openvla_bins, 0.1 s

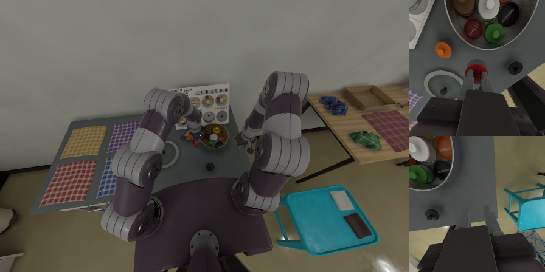R 221 65 809, 0 52 85, 99 -14 9, 34. L -51 25 831, -1 54 84, 63 66 -42, 18. Base. Head -10 58. Camera 1674, 0 -53 -85

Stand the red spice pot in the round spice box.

128 128 128 128 128 128 92 136 118 134 128 133 135 30 128 128 128 128 128
